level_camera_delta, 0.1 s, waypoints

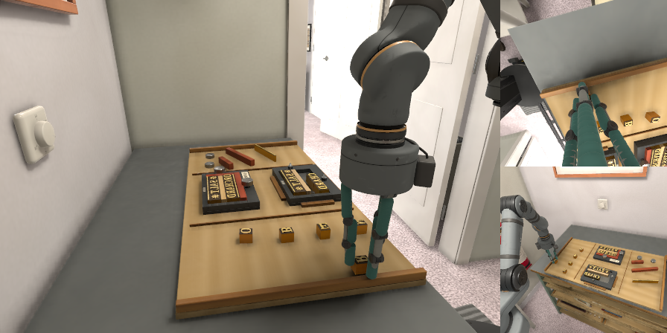R 175 334 421, 0 100 -1, -80 0 -60, 31. Base. Camera 1182, -1 37 93, 100 3 0

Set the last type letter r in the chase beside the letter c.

R489468574500569500496 B500500500
